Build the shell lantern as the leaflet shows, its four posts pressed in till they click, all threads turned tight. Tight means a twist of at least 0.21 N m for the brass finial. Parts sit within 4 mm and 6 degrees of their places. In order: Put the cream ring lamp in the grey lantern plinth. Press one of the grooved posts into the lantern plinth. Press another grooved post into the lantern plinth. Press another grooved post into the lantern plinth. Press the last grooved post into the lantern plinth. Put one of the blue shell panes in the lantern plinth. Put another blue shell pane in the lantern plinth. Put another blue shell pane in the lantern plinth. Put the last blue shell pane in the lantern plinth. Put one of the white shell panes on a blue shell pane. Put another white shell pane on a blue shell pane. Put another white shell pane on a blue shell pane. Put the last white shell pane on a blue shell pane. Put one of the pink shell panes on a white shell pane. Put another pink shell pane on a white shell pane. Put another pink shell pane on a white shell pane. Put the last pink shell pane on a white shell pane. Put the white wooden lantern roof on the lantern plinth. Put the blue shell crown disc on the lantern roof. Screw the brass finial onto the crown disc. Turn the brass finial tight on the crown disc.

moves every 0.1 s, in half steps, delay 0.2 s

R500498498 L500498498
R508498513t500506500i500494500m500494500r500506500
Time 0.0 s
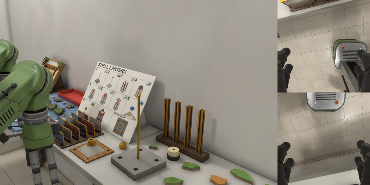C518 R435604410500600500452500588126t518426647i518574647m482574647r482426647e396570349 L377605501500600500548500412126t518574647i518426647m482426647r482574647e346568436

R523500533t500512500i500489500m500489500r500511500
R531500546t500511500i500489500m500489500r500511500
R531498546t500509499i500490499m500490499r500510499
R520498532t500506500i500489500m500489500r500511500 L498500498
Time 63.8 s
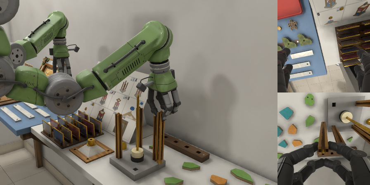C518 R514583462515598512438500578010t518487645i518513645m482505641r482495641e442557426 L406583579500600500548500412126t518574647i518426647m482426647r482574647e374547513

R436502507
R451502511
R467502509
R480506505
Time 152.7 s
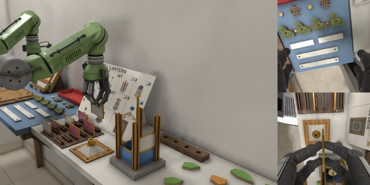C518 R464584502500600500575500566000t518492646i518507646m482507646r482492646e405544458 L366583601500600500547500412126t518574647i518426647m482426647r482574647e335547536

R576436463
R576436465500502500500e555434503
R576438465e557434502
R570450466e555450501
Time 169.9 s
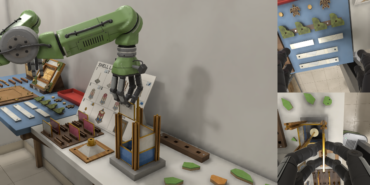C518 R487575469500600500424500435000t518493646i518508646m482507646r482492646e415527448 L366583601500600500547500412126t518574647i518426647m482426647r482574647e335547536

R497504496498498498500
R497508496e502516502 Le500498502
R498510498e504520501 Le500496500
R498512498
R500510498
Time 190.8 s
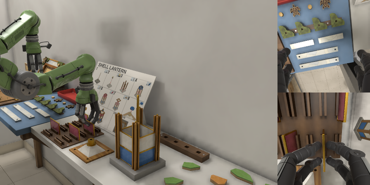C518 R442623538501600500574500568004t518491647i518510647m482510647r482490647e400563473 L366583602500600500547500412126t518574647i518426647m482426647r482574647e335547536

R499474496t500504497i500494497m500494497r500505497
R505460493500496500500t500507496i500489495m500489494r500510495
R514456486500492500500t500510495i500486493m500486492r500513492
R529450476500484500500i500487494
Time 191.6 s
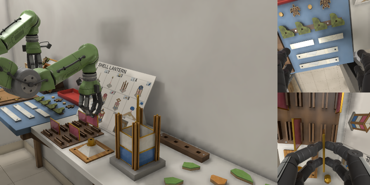C518 R450609532501600500562499578000t518493646i518508646m482508646r482492646e404559472 L366583602500600500547500412126t518574647i518426647m482426647r482574647e335547536

R566430449498462500500
R566430449498460500500
R566430449500460500500
R566428449500460500500
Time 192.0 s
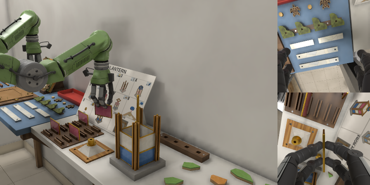C518 R464595522500600501538499592000t518493646i518508646m482508646r482492646e411551470 L366583601500600500547500412126t518574647i518426647m482426647r482574647e335547536

R566428449500460500500
R566430449498460498500
R566430449498460498500
R567430446500460500500
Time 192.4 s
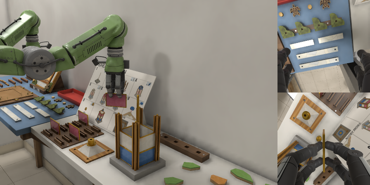C518 R480578510500600501506499600000t518493646i518508646m482508646r482492646e420539468 L366583601500600500547500412126t518574647i518426647m482426647r482574647e335547536

R569432444500462500500
R568444436500462498500
R571456428500464498500
R568472422500468500500
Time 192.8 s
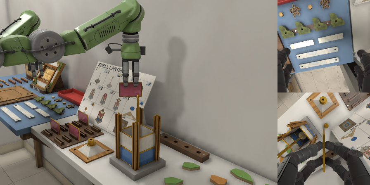C518 R493566501500600500482500598000t518493646i518508646m482508646r482492646e430526464 L366583601500600500547500412126t518574647i518426647m482426647r482574647e335547536

R566484418500474500500
R554498422500478498500
R537506432500478498500
R510520440500476498500
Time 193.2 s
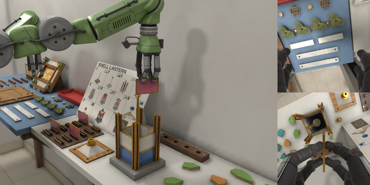C518 R509561482500600501459499591000t518493646i518508646m482508646r482492646e439519458 L366583601500600500547500412126t518574647i518426647m482426647r482574647e335547536

R482536442500472498500
R463546449500472500500
R460542459500476500500
R470536474500484500500
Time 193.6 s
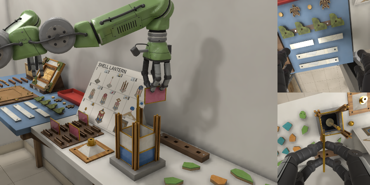C518 R508568471500600501442499581000t518493646i518508646m482508646r482492646e435524452 L366583601500600500547500412126t518574647i518426647m482426647r482574647e335547536

R484532488498492500500
R495524497
hold
R498502500
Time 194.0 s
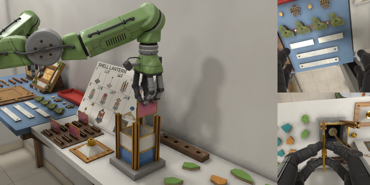C518 R504574467500600500436500577000t518493646i518508646m482508646r482492646e431530450 L366583601500600500547500412126t518574647i518426647m482426647r482574647e335547536

hold
hold
Re494474499
Re496472499 Le502502502
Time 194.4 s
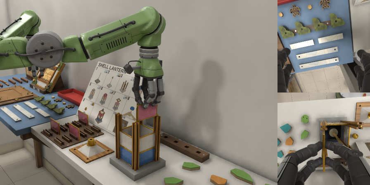C518 R504576467500600500436500577000t518493646i518508646m482508646r482492646e431530450 L366583601500600500547500412126t518574647i518426647m482426647r482574647e335547536

hold
hold
R498500500502496500500
hold
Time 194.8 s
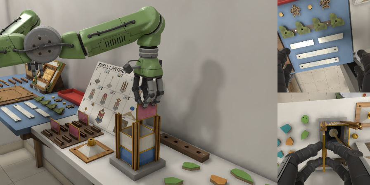C518 R504576467500600500436500577000t518493646i518508646m482508646r482492646e430527449 L366583601500600500547500412126t518574647i518426647m482426647r482574647e335547536

R496502499500496498500
R496508499
R496512499500500500500
R498514498
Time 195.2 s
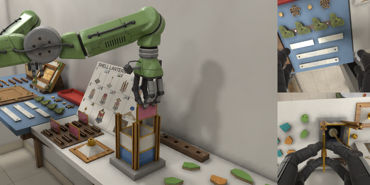C518 R504576467501600500434500575000t518493646i518508646m482508646r482492646e430527449 L366583601500600500547500412126t518574647i518426647m482426647r482574647e335547536

hold
hold
hold
hold
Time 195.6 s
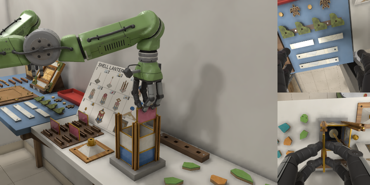C518 R504578467500600501434500575000t518493646i518508646m482508646r482492646e430528449 L366583601500600500547500412126t518574647i518426647m482426647r482574647e335547536

hold
hold
R496498501
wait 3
R498522500
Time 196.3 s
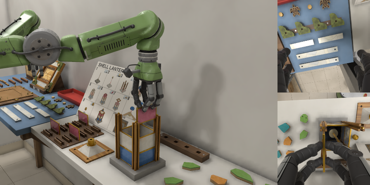C518 R504578467500600501434500575000t518493646i518508646m482508646r482492646e430529449 L366583601500600500547500412126t518574647i518426647m482426647r482574647e335547536

R498546500
R496552499
R498540498
R498530498
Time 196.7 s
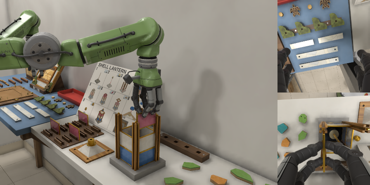C518 R504587467500600500434500575000t518493646i518508646m482508646r482492646e429533449 L366583601500600500547500412126t518574647i518426647m482426647r482574647e335547536

R498520500
R496510499
hold
hold
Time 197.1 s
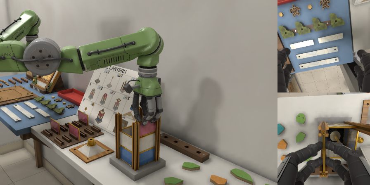C518 R504591467500600501434500575000t518493646i518508646m482508646r482492646e429535449 L366583601500600500547500412126t518574647i518426647m482426647r482574647e335547536

R498498500
Rt500507497i500490496m500491496r500509496
Rt500502499i500497499m500497499r500503499
Rt500499500i500501500m500501500r500499500
Rt500499500i500501500m500501500r500499500
Rt500498500i500502500m500502500r500498500
Rt500498500i500502500m500502500r500498500
Rt500495500i500504500m500504500r500496500
Ri500503500
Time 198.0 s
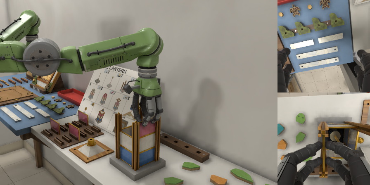C518 R504591467500600501434500575006t518489647i518511647m482511647r482489647e429535449 L366583601500600500547500412126t518574647i518426647m482426647r482574647e335547536

Rm500503500
hold
R498496498
R498486498
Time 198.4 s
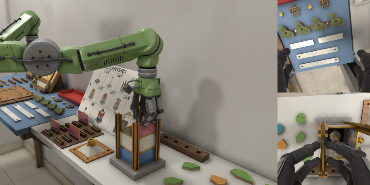C518 R504591467500600501434500575012t518486647i518514647m482514647r482486647e429535449 L366583601500600500547500412126t518574647i518426647m482426647r482574647e335547536

R498474498
R499472496
R503476494
R508476487
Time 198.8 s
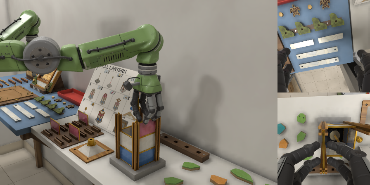C518 R504587467500600501434500575012t518486647i518514647m482514647r482486647e429534449 L366583601500600500547500412126t518574647i518426647m482426647r482574647e335547536

R512472482500502500500
R510464485500508500500
R505454491500514500500
R489442506500520500500
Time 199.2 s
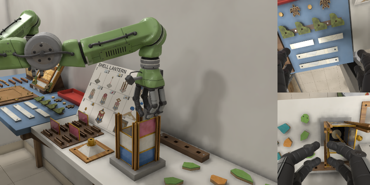C518 R507580464500600501437500578012t518486647i518514647m482514647r482486647e431530448 L366583601500600500547500412126t518574647i518426647m482426647r482574647e335547536

R472436518500524500500
R454430534500528500500
R441428544500532500500
R432442552500536500500
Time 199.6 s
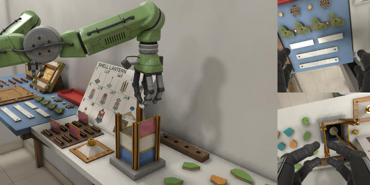C518 R502568468501600501450500586012t518486647i518514647m482514647r482486647e428525449 L366583601500600500547500412126t518574647i518426647m482426647r482574647e335547536

R429466556500538502500
R427504558500540502500
R425534559500538502500
R427556556500538502500e451550513
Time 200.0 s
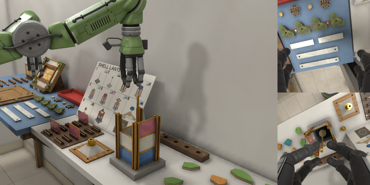C518 R488561479502600501475500597012t518486647i518514647m482514647r482486647e419525453 L366583601500600500547500412126t518574647i518426647m482426647r482574647e335547536

R429564554500538502500
R429568554500536502500
R429566554500536502500e457552508
R428566552500538502500e456540504
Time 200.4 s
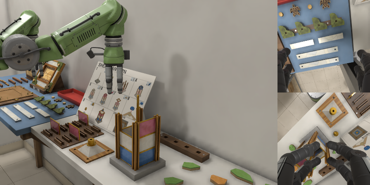C518 R471576493501600500505500600012t518486647i518514647m482514647r482486647e409537455 L366583601500600500547500412126t518574647i518426647m482426647r482574647e335547536

R429566554502538502500
R429566554502536500500
R429566554500536500500
R431566554500538502500
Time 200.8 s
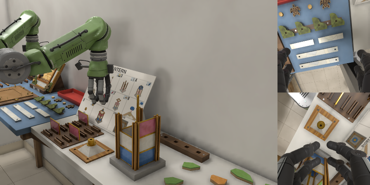C518 R458588503501600500529500596012t518486647i518514647m482514647r482486647e400547456 L366583601500600500547500412126t518574647i518426647m482426647r482574647e335547536

R431566554502538502500
R431566554502538500500e473540506
R430566552502538500500
R432562550502536500500
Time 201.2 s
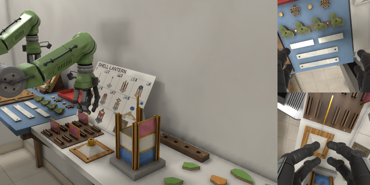C518 R443603515501600499553500585012t518486647i518514647m482514647r482486647e394557458 L366583601500600500547500412126t518574647i518426647m482426647r482574647e335547536

R438558547502532500500
R454552534502524500500
R471546522502516500500
R485542510
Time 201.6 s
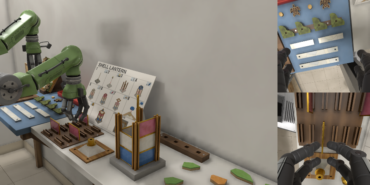C518 R430617526501600499572500569012t518486647i518514647m482514647r482486647e390564460 L366583602500600500547500412126t518574647i518426647m482426647r482574647e335547536

R496536501502504502500
R499520496
hold
hold
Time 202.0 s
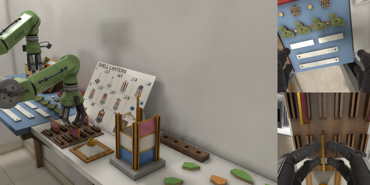C518 R429623527500600500574500567012t518486647i518514647m482514647r482486647e390566460 L366583601500600500547500412126t518574647i518426647m482426647r482574647e335547536

hold
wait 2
R502500498
hold
R501500496
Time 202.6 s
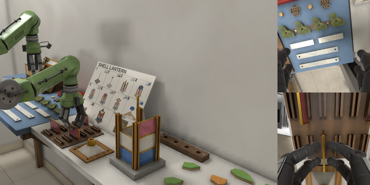C518 R429623527500600500574500567012t518486647i518514647m482514647r482486647e390566460 L366583602500600500547500412126t518574647i518426647m482426647r482574647e335547536

hold
hold
hold
Rt500506500i500495500m500495500r500505500
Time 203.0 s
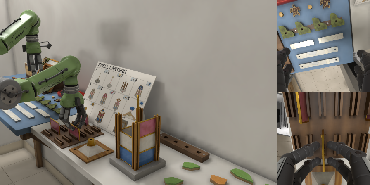C518 R429623526500600500574500567012t518486647i518514647m482514647r482486647e390566460 L366583601500600500547500412126t518574647i518426647m482426647r482574647e335547536

hold
Rt500506500i500495500m500495500r500505500
Rt500506500i500495500m500495500r500506500
R500490498t500501500i500499500m500494500r500506500
R500476498t500503498i500495498m500496498r500504498
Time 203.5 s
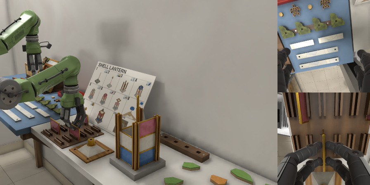C518 R429623526500600500574500567002t518492647i518510647m482510647r482491647e390566460 L366583601500600500547500412126t518574647i518426647m482426647r482574647e335547536

R506464497t500507496i500490495m500491495r500508495
R513460494t500510495i500486493m500486493r500513493
R531456490
R554450483m500487494
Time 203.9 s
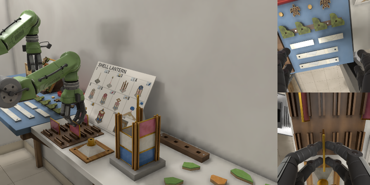C518 R431616526500600500574500567000t518493647i518508646m482508646r482492646e390564461 L366583601500600500547500412126t518574647i518426647m482426647r482574647e335547536

R574444478
R581438475
R585436474500502500500
R585434474
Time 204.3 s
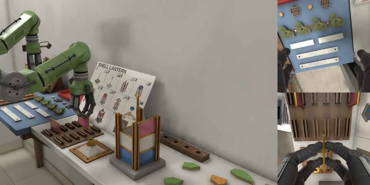C518 R444606522500600500574500567000t518493647i518508646m482508646r482492646e397559463 L366583601500600500547500412126t518574647i518426647m482426647r482574647e335547536

R585434474
R585434474498502498500
R585434474
R585432474
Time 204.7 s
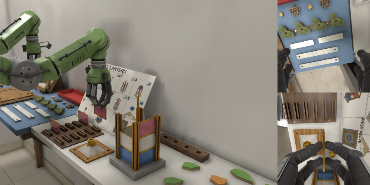C518 R465590517500600500575500566000t518493647i518508646m482508646r482492646e408549467 L366583601500600500547500412126t518574647i518426647m482426647r482574647e335547536

R585436470
R586438466502502498500
R583446456
R577456443500502500500
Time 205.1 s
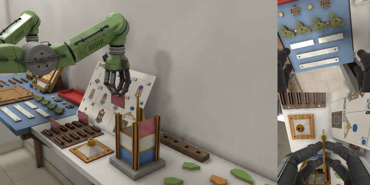C518 R481579512500600500575500566000t518493647i518508646m482508646r482492646e421538469 L366583601500600500547500412126t518574647i518426647m482426647r482574647e335547536

R569470430
R563482417
R553492416500502498500
R544496423
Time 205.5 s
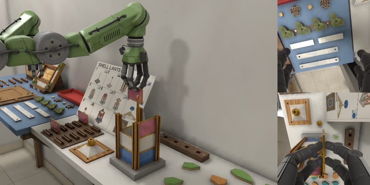C518 R497572498500600500576500565000t518493647i518508646m482508646r482492646e431531464 L366583601500600500547500412126t518574647i518426647m482426647r482574647e335547536

R532500439
R521504459e512494482
R511510476
R503514492
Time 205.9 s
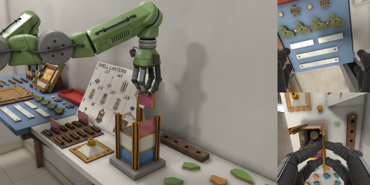C518 R505573485500600500576500564000t518493647i518508646m482508646r482492646e435530459 L366583601500600500547500412126t518574647i518426647m482426647r482574647e335547536

R498514498
R498508500
R498502498
hold
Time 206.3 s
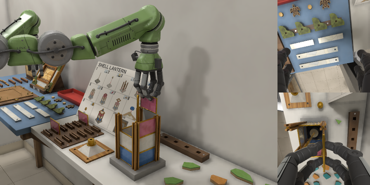C518 R506575484500600500577500564000t518493647i518508646m482508646r482492646e435531458 L366583601500600500547500412126t518574647i518426647m482426647r482574647e335547536

hold
hold
hold
R496498499
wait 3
R496500501
R496502501500498498500
R498506500
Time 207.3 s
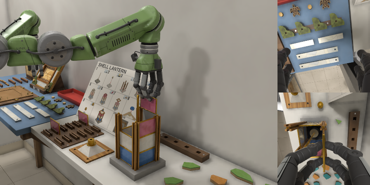C518 R506575484500600500577500564000t518493647i518508646m482508646r482492646e435531458 L366583601500600500547500412126t518574647i518426647m482426647r482574647e335547536

R498508498
R498510498
R498512498
hold
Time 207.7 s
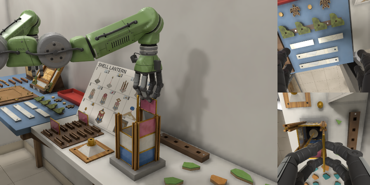C518 R505577484501600499576500565000t518493647i518508646m482508646r482492646e434533458 L366583601500600500547500412126t518574647i518426647m482426647r482574647e335547536

hold
hold
R498522498
R498544498
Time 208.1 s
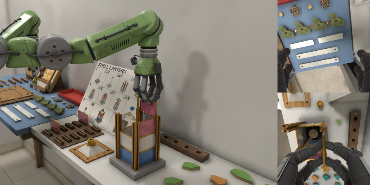C518 R505578484501600499576500565000t518493647i518508646m482508646r482492646e434533458 L366583601500600500547500412126t518574647i518426647m482426647r482574647e335547536

R498550498
R498540498
R498532498
R498522498
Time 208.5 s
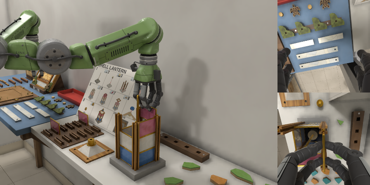C518 R505588484501600499576500565000t518493647i518508646m482508646r482492646e433538458 L366583601500600500547500412126t518574647i518426647m482426647r482574647e335547536

R498510498
hold
hold
Rt500505498i500494497m500493497r500507497
